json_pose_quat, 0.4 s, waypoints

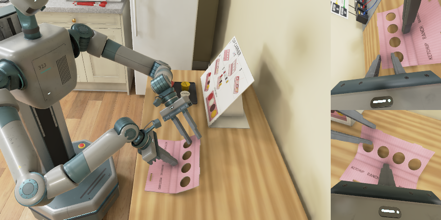R 735 -59 20, 54 37 -76, 58 -82 1, 0. L 770 53 68, 74 -30 -60, -67 -26 -69, 38. Base. Camera 990 -669 834, -34 69 -64, 89 45 2
{"right": {"position": [0.735, -0.059, 0.020], "rotation": [0.103, -0.893, -0.285, -0.332], "gripper": 0.000}, "left": {"position": [0.770, 0.053, 0.068], "rotation": [0.147, -0.674, 0.590, -0.421], "gripper": 0.038}, "base": [0.000, 0.000, 0.000]}

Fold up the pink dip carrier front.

{"right": {"position": [0.736, -0.059, 0.009], "rotation": [0.101, -0.896, -0.284, -0.325]}, "left": {"position": [0.770, 0.052, 0.063], "rotation": [0.091, -0.699, 0.594, -0.388], "gripper": 0.058}}
